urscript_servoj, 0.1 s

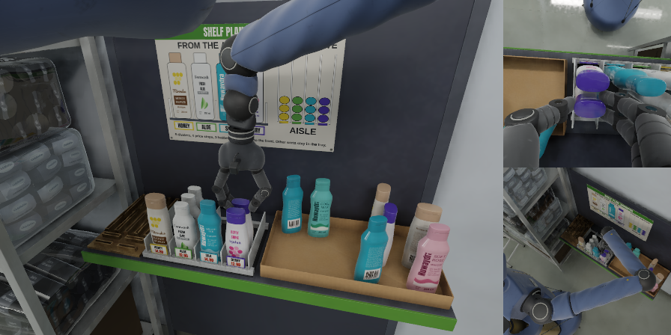R joints 98 42 -117 112 -66 -3 68, 690 -224 174, 1 3 -100, 0 100 3, 35, tips 0 -28 176, 15 27 178, -15 31 178. Torso joints 909. Base. Camera 59 -416 605, 87 23 -45, 24 -97 -2
servoj([1.7060, 0.7315, -2.0359, 1.9518, -1.1578, -0.0477, 1.1871])
rq_move(197)
set_thumb([0.000, -0.028, 0.176])
set_index([0.015, 0.027, 0.178])
set_middle([-0.015, 0.031, 0.178])
set_torso([0.909])
set_base([0.000, 0.000, 0.0000])

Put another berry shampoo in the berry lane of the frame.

servoj([1.7105, 0.7310, -2.0402, 1.9524, -1.1542, -0.0464, 1.1878])
rq_move(222)
set_thumb([0.000, -0.001, 0.164])
set_index([0.015, 0.006, 0.170])
set_middle([-0.015, 0.007, 0.170])
set_torso([0.905])
